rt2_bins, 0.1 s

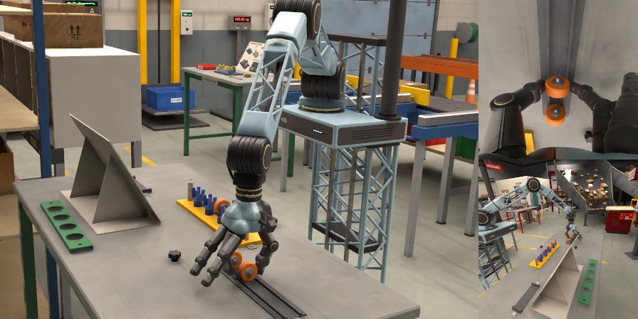R 654 552 33, -1 1 -100, 100 1 -1, 38, tips 0 -33 175, 30 119 162, 0 28 177, -30 119 162. Base. Camera 1297 1668 645, -47 -85 -26, -88 47 3

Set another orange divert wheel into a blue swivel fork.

0 128 128 128 128 128 128 216 128 130 128 128 126 130 128 127 129 128 126 130 128 128 128
